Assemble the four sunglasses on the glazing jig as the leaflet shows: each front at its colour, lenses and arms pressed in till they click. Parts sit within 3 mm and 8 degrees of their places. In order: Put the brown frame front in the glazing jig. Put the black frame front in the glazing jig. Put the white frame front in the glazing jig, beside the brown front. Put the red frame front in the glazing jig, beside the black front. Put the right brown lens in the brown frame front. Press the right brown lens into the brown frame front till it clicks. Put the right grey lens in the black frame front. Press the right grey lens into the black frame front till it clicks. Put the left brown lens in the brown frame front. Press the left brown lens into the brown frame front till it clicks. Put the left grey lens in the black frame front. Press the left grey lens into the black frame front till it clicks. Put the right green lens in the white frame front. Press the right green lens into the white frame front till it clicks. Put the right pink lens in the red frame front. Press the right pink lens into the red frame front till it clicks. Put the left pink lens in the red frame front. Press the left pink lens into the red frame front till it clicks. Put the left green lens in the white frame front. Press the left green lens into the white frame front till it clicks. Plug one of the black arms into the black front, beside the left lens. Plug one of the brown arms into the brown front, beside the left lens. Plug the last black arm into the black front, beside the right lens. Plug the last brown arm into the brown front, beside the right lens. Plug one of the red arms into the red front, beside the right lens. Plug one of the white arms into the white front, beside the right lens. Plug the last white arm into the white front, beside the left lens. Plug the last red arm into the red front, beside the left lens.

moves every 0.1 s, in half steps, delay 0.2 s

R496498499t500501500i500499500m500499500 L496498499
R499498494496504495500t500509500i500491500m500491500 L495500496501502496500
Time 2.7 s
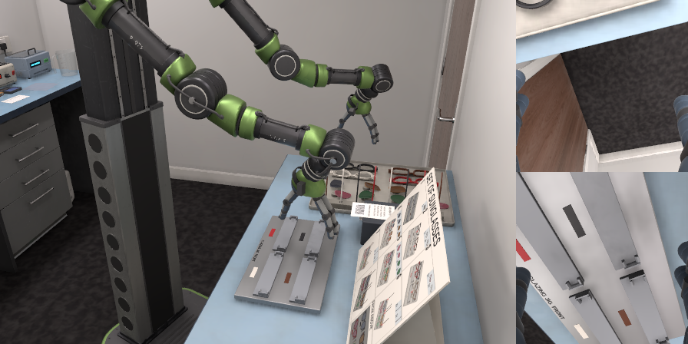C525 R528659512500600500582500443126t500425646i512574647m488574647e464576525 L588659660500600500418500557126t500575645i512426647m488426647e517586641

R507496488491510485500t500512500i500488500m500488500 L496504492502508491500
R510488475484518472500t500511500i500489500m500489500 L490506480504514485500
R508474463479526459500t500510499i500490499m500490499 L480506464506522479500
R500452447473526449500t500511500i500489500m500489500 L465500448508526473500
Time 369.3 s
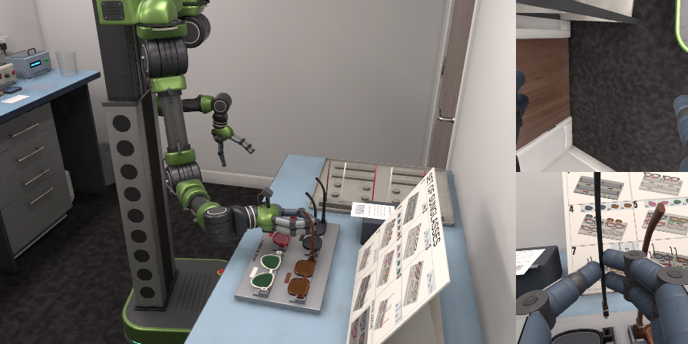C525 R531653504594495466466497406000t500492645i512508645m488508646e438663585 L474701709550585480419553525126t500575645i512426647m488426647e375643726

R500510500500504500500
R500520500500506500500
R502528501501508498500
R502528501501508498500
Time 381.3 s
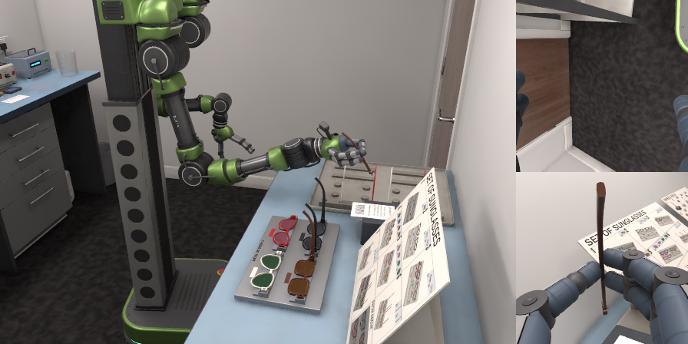C525 R562621531546478414421534449000t500492645i512508646m488508647e445664600 L474701709550584480419553525126t500575645i512426647m488426647e375643726

R414516336490460523500
R408530341491462528500
R400544348493462535500
R393552357496464538500
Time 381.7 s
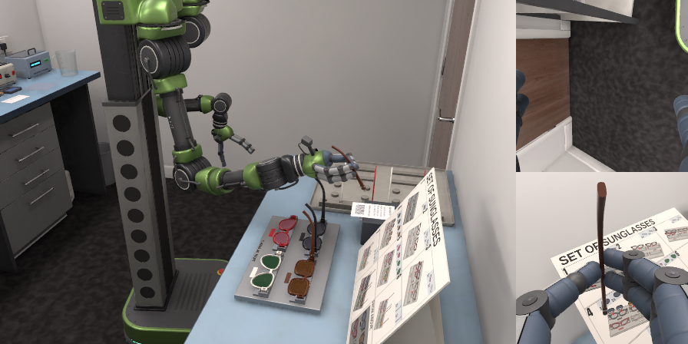C525 R550621504567478429433524430000t500492645i512508646m488508647e445663589 L474701709550584480419553525126t500575645i512426647m488426647e375643726

R386564369498464542500
R379572382500466543500
R374582395501466544500
R375586406504470544500
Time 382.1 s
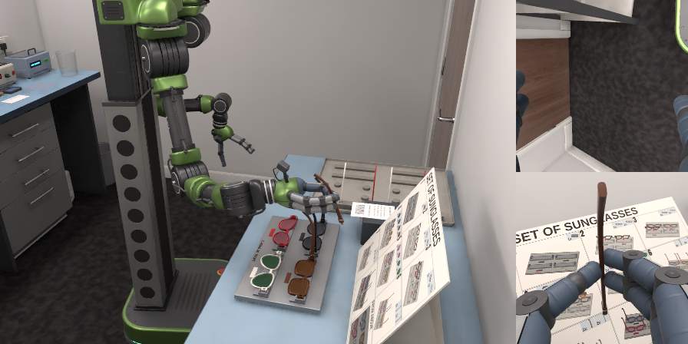C525 R534630481583492444445509417000t500492645i512508646m488508647e444657572 L474701709550584480419553525126t500575645i512426647m488426647e375643726

R403582420505474539500
R436572433506480532500
R482552451503486522500
R516534467
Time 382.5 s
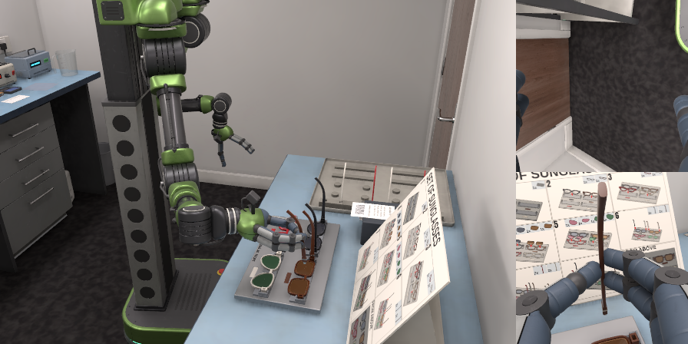C525 R516644466590512459458499409000t500492645i512508646m488508647e440649555 L474701708550584480419553526126t500575645i512426647m488426647e375643726

R523516483
R518506493
hold
hold
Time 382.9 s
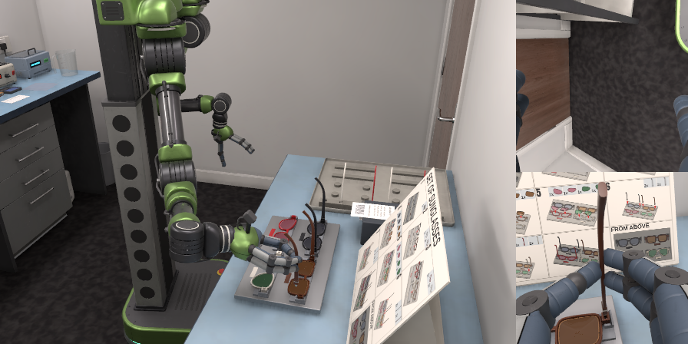C525 R517650461591518463463497407000t500492645i512508646m488508647e441644549 L474701708550585480419553525126t500575645i512426647m488426647e375643726

hold
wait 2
R500498503
R501496506
hold
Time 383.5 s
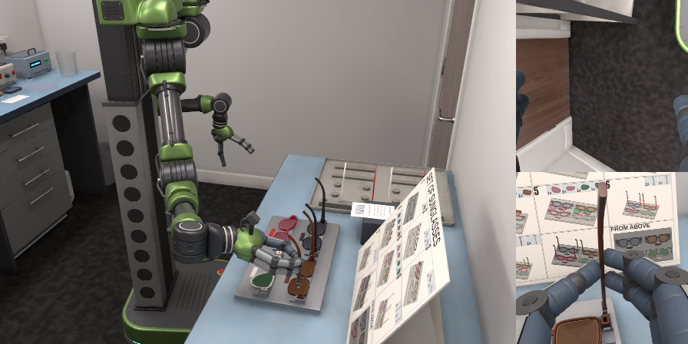C525 R517651460591519463463497407000t500492645i512508646m488508647e442644549 L474701708550585480419553526126t500575645i512426647m488426647e375643726

hold
R500498503
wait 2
R502510501498504499500
R504522501497506498500
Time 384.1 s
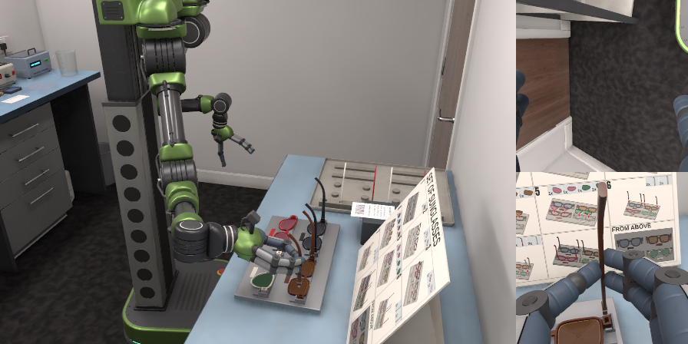C525 R518651461591519463463497407000t500492645i512508646m488508647e442644549 L474701709550585480419553525126t500575645i512426647m488426647e375643726

R504530501497508498500
R504528501
R503524500497504500500
R502520501
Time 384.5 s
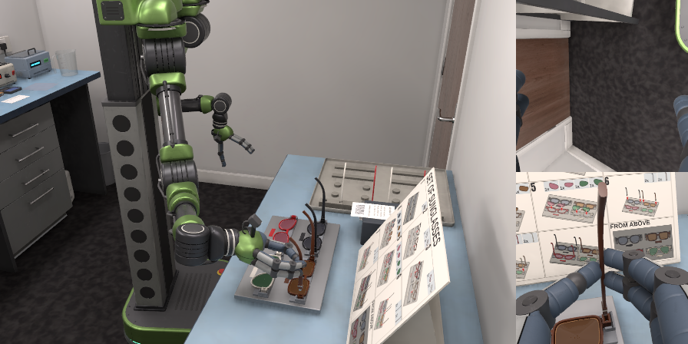C525 R518654460590518460460496408000t500492645i512508646m488508647e442645551 L474701709550585480419553525126t500575645i512426647m488426647e375643726

hold
R499506502
hold
hold
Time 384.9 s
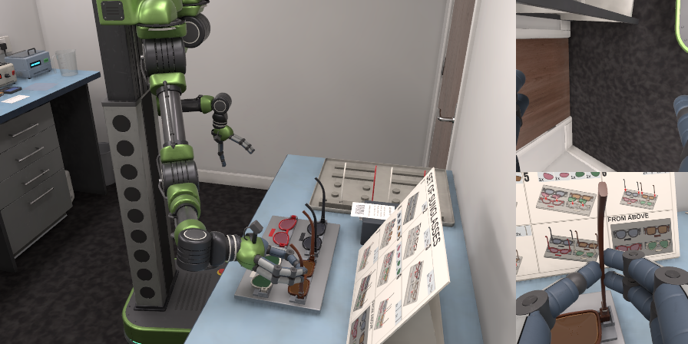C525 R519657460589517459459495409000t500492645i512508646m488508647e442646551 L474701709550584480419553525126t500575645i512426647m488426647e375643726

hold
Rt500515492i500486493m500486494
R500502503t500524486i500479489m500479490
R500508503t500525485i500477488m500478489
R500514503
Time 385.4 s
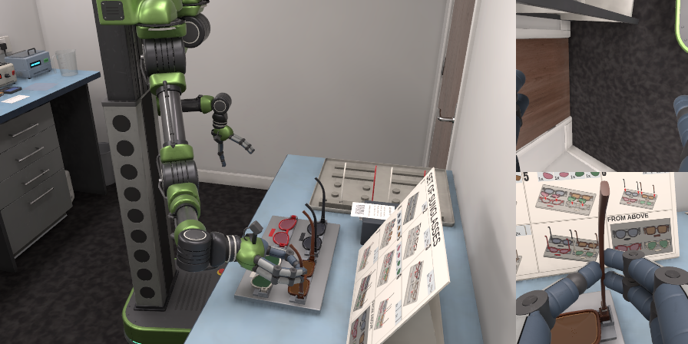C525 R519657460589517459459495409000t500493644i512508646m488507647e442645551 L474701709550584480419553526126t500575645i512426647m488426647e375643726

R500520503m500478488
R500526503
R499532502
R499538502t500525485i500479489
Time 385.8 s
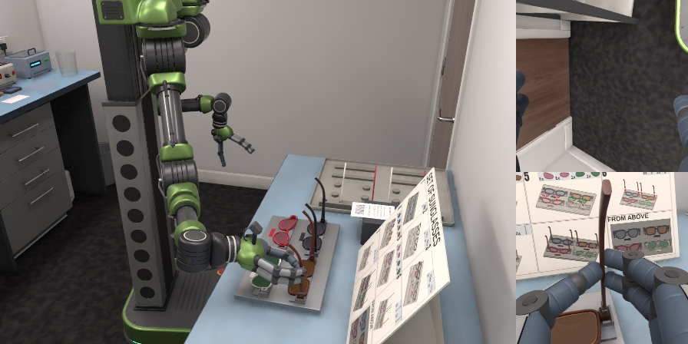C525 R519657460590516458459495409000t500493644i512508646m488507647e442645551 L474701709550584480419554525126t500575645i512426647m488426647e375643726

R502538501
R502536501
R503524500
R502516501
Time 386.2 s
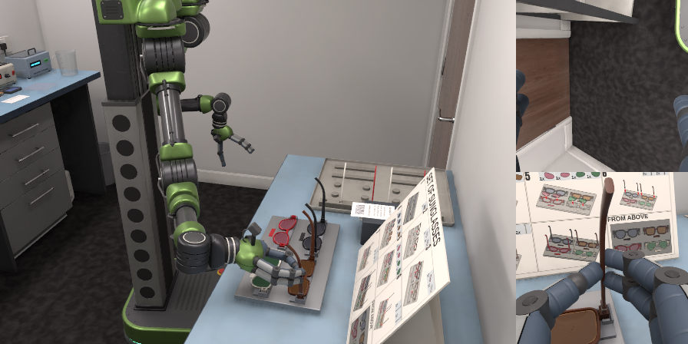C525 R518658460590515458459494409000t500493644i512508646m488507647e442645551 L474701709550584480419554525126t500575645i512426647m488426647e375643726

R502514501
R502514501
hold
hold
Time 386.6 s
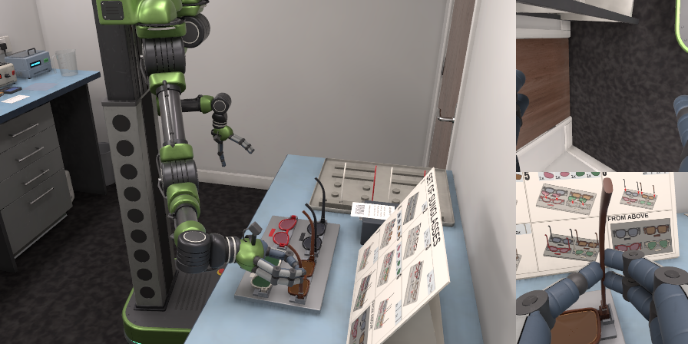C525 R519658460590516458459495409000t500493644i512508646m488507647e442645551 L474701709550584480419553525126t500575645i512426647m488426647e375643726

R502510501t500519489i500484492m500483491
R502504501t500507497i500494498m500494498
R500502500t500499500i500501500m500501500
Rt500498500i500502500m500502500
R499500502t500497500i500503500m500503500
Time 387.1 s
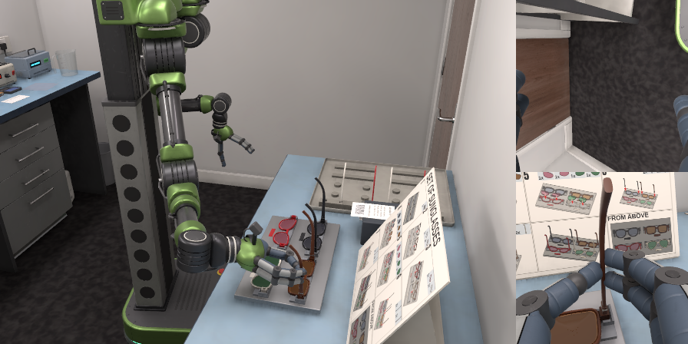C525 R519658460589517458459495409000t500492645i512509647m488508647e442645551 L474701709550584480419553525126t500575645i512426647m488426647e375643726

R498496503t500496500i500504500m500504500
R487492510t500494500i500504500m500506500
R473490515t500494501
R459488521t500497501i500502500m500503500
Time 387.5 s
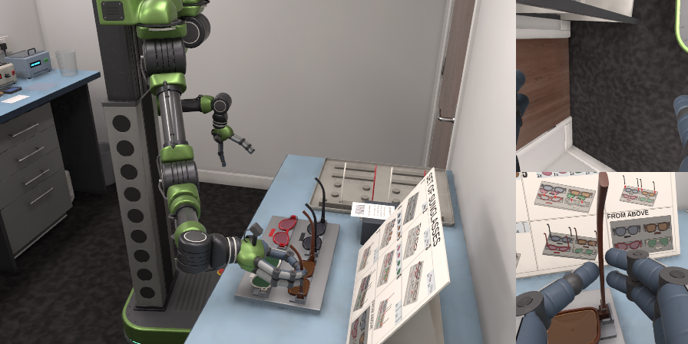C525 R518658460589518459459495409008t500487645i512513647m488512647e442646551 L474701708550585480419553526126t500575645i512426647m488426647e375643726

R453486525
R457482533501500496500
R470474542505502491500
R495452559507504480500
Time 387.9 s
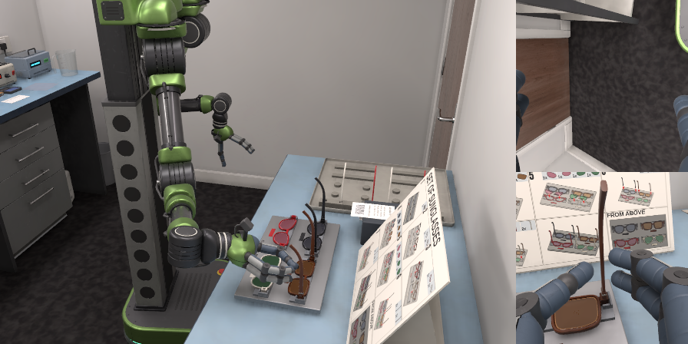C525 R512656464589517459459495409014t500484646i512515647m488515647e439649556 L474701709550585480419553525126t500575645i512426647m488426647e375643726

R521426577508508470500
R550402589508512463500
R568388595510516460500
R589388601509520459500
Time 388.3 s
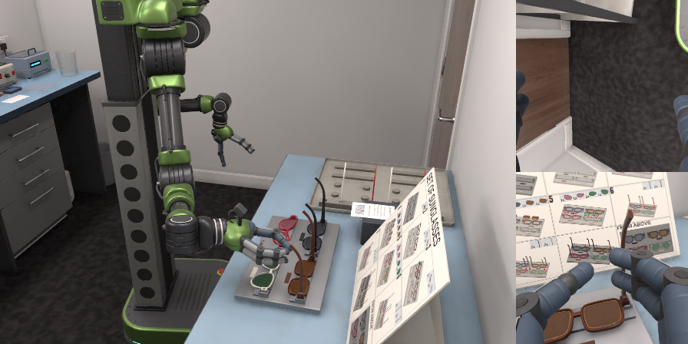C525 R513646474589508455455505411014t500484646i512515647m488515647e438656567 L474701709550585480419553525126t500575645i512426647m488426647e375643726

R604398605508524460500
R615414609508526463500
R623428612507530468500
R627438618508534470500
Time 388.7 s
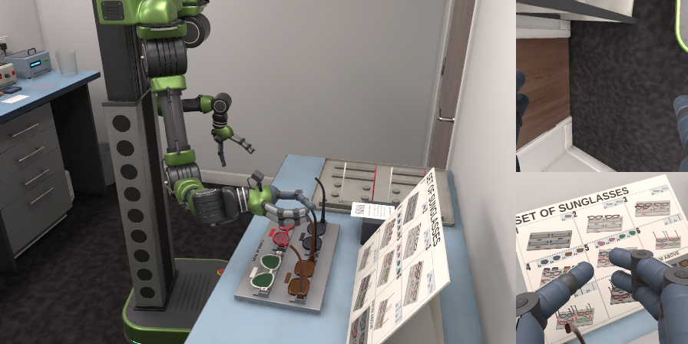C525 R529630489583492445447519418014t500484646i512515647m488515647e440661582 L474701709550585480419553526126t500575645i512426647m488426647e375643726

R627448623506536472500
R625458629505538474500
R624470634504540478500
R623486635505542484500
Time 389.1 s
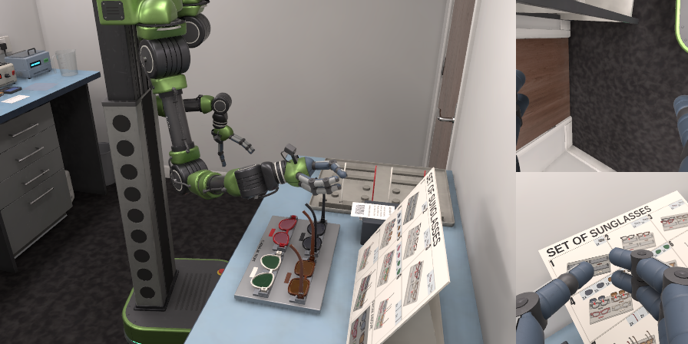C525 R549620508569483430436532430014t500484646i512515647m488515647e443664593 L474701709550585480419553526126t500575645i512426647m488426647e375643726

R618498636506542489500
R597506620505536494500
R576508601503530500500
R559510584505526504500
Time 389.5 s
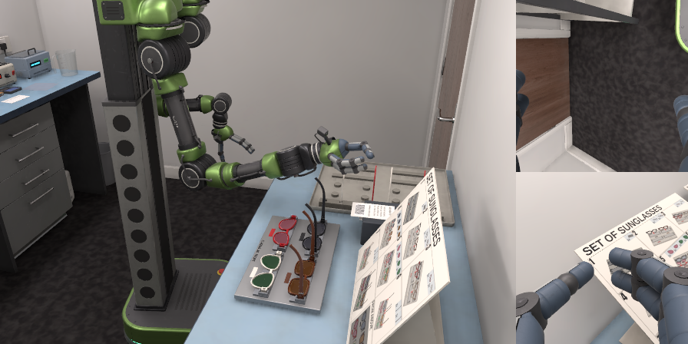C525 R568619528550481415425539447014t500484646i512515647m488515647e452663598 L474701709550585480419553525126t500575645i512426647m488426647e375643726

R556514578506524505500
R565524596508530509500
R578534618510536513500
R584544637514542518500
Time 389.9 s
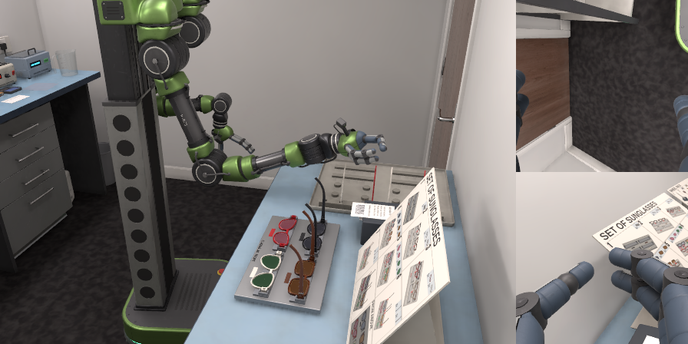C525 R578622541537484408417538460014t500484646i512515647m488515647e461660602 L474701709550585480419553525126t500575645i512426647m488426647e375643726

R581554648517544523500
R566568647521544529500
R548586638524546531500
R520610609526548535500
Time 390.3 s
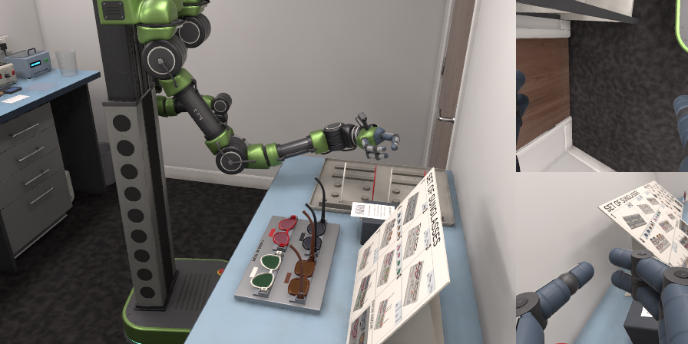C525 R591631563516495401406530484014t500484646i512515647m488515647e480650611 L474701709550585480419553525126t500575645i512426647m488426647e375643726

R494628574526550538500
R465632529526548538500
R450620492524542534500
R452588468517532523500
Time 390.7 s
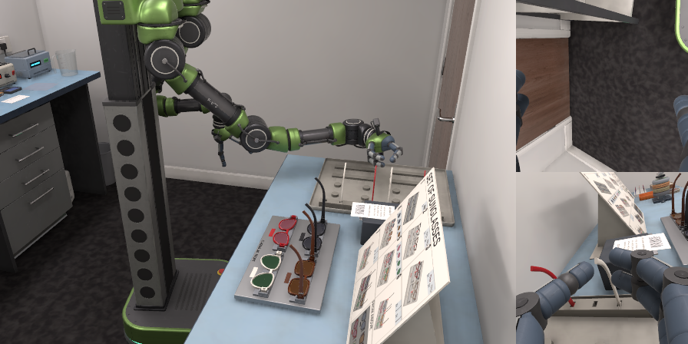C525 R592650577489509401401511512014t500484646i512515647m488515647e497636620 L474701709550585480419553525126t500575645i512426647m488426647e375643726

R464552462512520514500
R478524470
hold
R495502494
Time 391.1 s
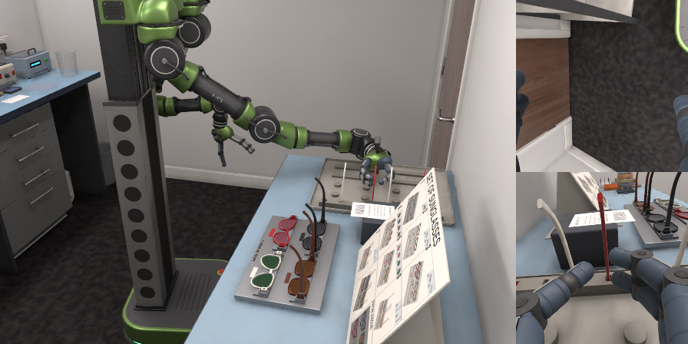C525 R586662572473514405404499527014t500484646i512515647m488515647e501631619 L474701709550585480419553525126t500575645i512426647m488426647e375643726

hold
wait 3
R495498496
hold
hold
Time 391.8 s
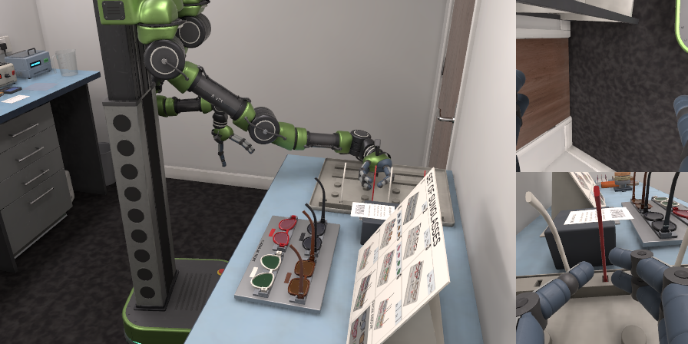C525 R585662572473515405404499527014t500484646i512515647m488515647e500632618 L474701709550585480419553525126t500575645i512426647m488426647e375643726

hold
R498498499
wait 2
R494500488494498501500
R490502477490496500500
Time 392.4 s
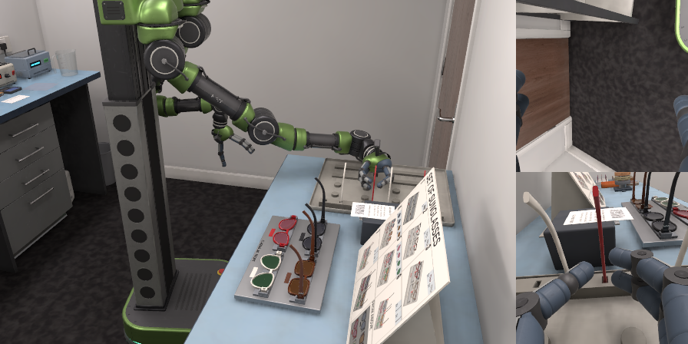C525 R585662571473515405404499527014t500484646i512515647m488515647e500632618 L474701709550585480419553525126t500575645i512426647m488426647e375643726

R487504465489496501500
R485504461490496500500
R486502462
R489500469
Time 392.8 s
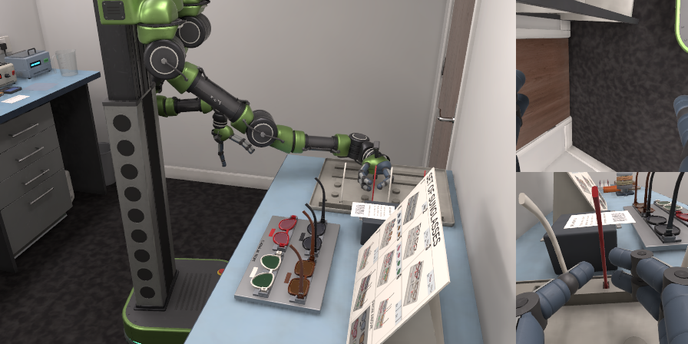C525 R584663568475510404403499526014t500484646i512515647m488515647e498635616 L474701709550585480419553525126t500575645i512426647m488426647e375643726

hold
R496498489
hold
hold
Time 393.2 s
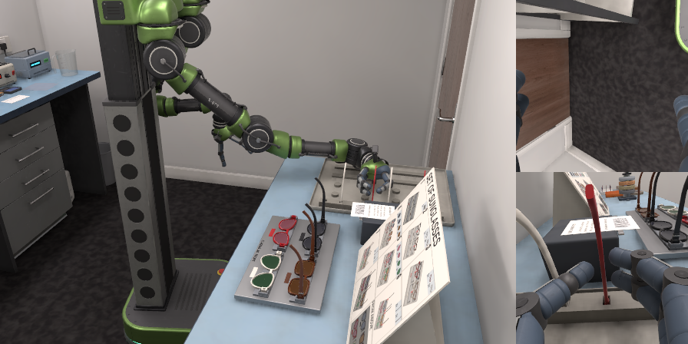C525 R583663563476509403403500525014t500484646i512515647m488515647e496638614 L474701709550585480419553525126t500575645i512426647m488426647e375643726

hold
Rt500505500i500496500m500495500
Ri500495500m500494500
Rt500505500i500495500m500494500
Rt500505500i500495500m500494500
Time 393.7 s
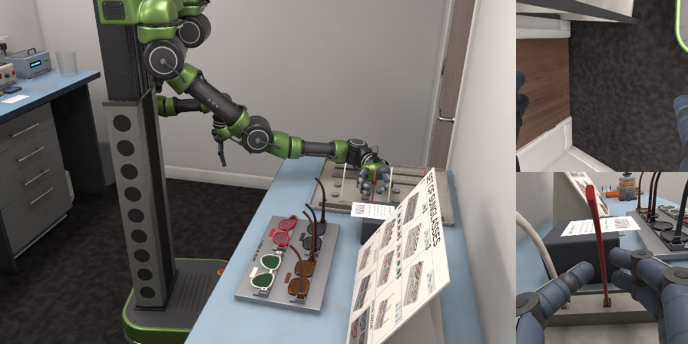C525 R583663563476508403403500525010t500486646i512513647m488513647e496638614 L474701709550585480419553525126t500575645i512426647m488426647e375643726

Rt500505500i500495500m500494500
Rt500501500i500495500m500498499
Rt500504498i500498499m500496498
Rt500508496i500496497m500493496
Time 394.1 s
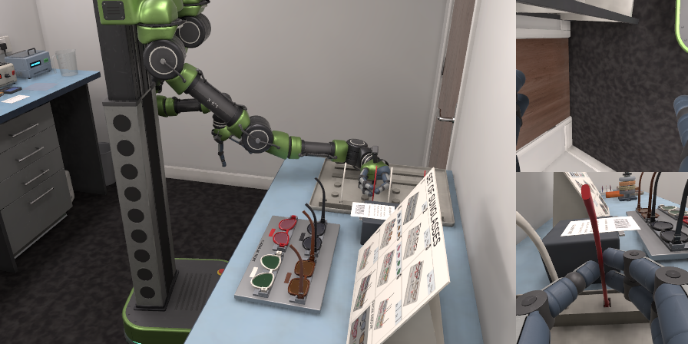C525 R583663563476508403403500525001t500490646i512508647m488509648e496638614 L474701709550585480419553525126t500575645i512426647m488426647e375643726

Rt500511494i500494496m500491496
R497490500t500510495
R499480502i500493497
R499468504
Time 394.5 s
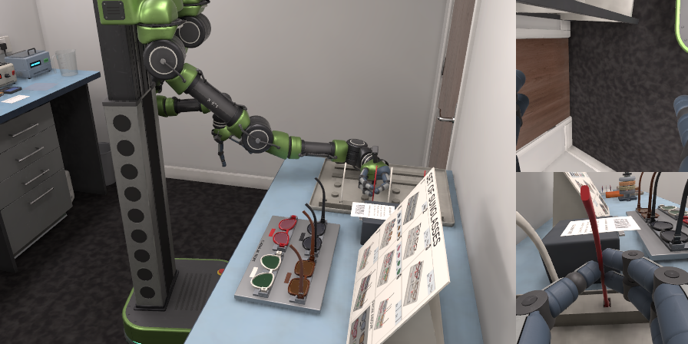C525 R583663563476508403403500525000t500492645i512508646m488508647e496638614 L474701709550585480419553525126t500575645i512426647m488426647e375643726

R499462504
R499460504
R499460504
R499470502
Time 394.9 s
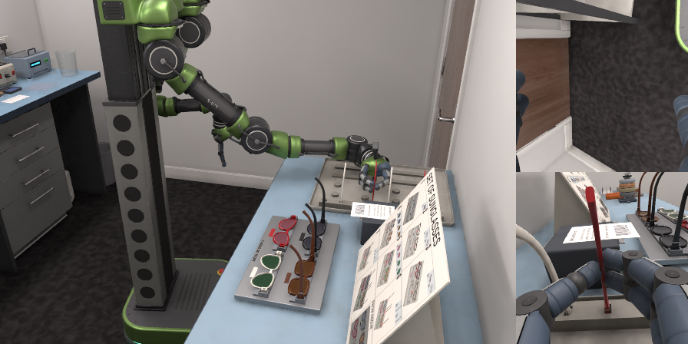C525 R583659563476509403403500524000t500492645i512508646m488508647e494639614 L474701709550585480419553525126t500575645i512426647m488426647e375643726

hold
R497492500
hold
hold
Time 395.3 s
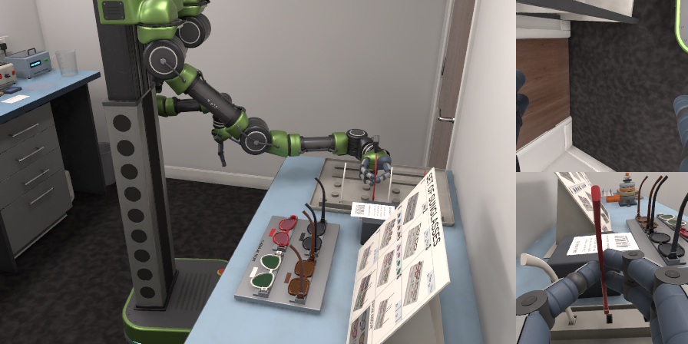C525 R583655564476509403403500524000t500492645i512508646m488508647e494639614 L474701709550585480419553525126t500575645i512426647m488426647e375643726

hold
R502496517
R508490536498498499500
R522476560498492493500
R534462574495480486500
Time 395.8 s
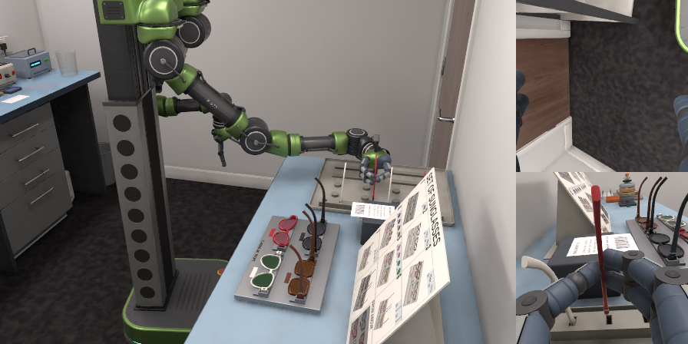C525 R583654565476508403403500524000t500492645i512508646m488508647e495639615 L474701709550585480419553525126t500575645i512426647m488426647e375643726

R547444564494462475500
R554428541490444464500
R549416505487430457500
R535410471485424458500
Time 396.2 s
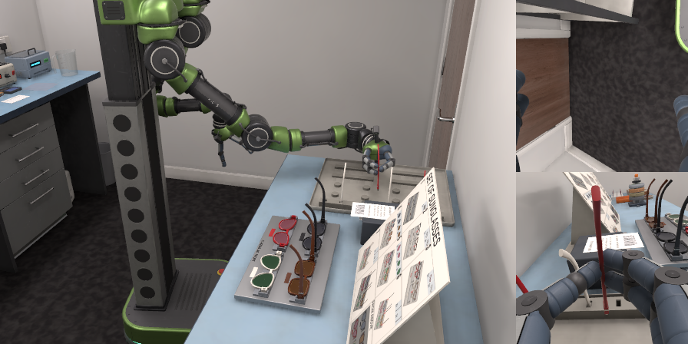C525 R590648575489508401401509512000t500492645i512508646m488508647e492641619 L474701709550585480419553525126t500575645i512426647m488426647e375643726

R502414431481422463500
R469420403477422467500
R431436384474428475500
R403446377475434483500
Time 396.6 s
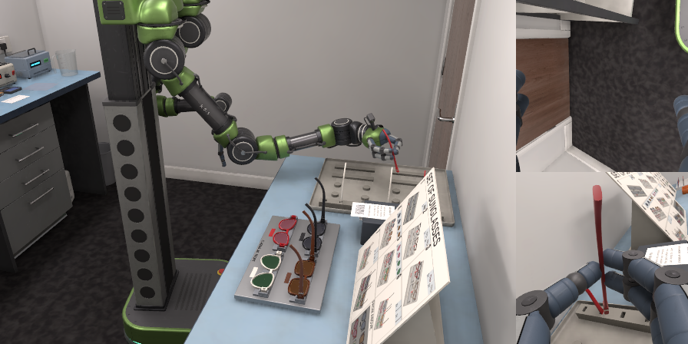C525 R596635570530498405409530471000t500492645i512508646m488508647e475654610 L474701709550585480419553525126t500575645i512426647m488426647e375643726

R378460376478442493500
R363466379480446500500
R350474387483452509500
R344482395485456516500
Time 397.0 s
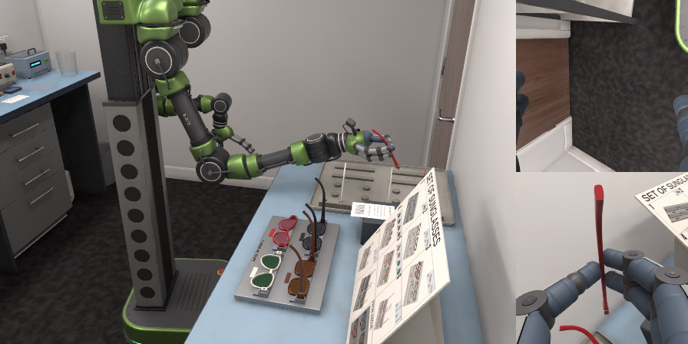C525 R583626551561483423429533437000t500492645i512508646m488508647e452663602 L474701709550584480419553525126t500575645i512426647m488426647e375643726

R339502404489462521500
R339522411490466525500
R338542418492470530500t500508497m500490496
R341554425496474532500
